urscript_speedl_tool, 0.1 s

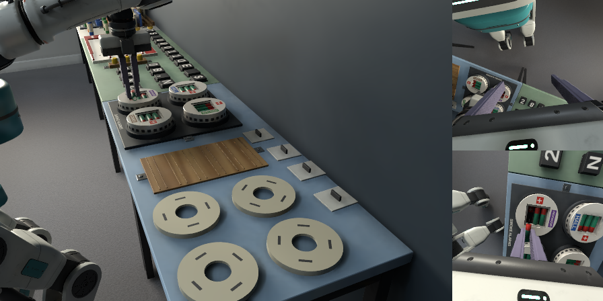R -277 416 1049, 0 100 -1, 93 0 38, 13. L -525 198 1094, 0 100 0, -81 0 59, 128. Base. Camera 483, -1 51 86, 100 2 0

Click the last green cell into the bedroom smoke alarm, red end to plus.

speedl(in_tool([0.127, -0.004, 0.002, 0.00, 0.00, 0.00]), a=5) # right
rq_move(255) # right
speedl(in_tool([0.000, 0.000, 0.000, 0.00, 0.00, 0.00]), a=5) # left
rq_move(0) # left
set_base([0.000, 0.000, 0.00])
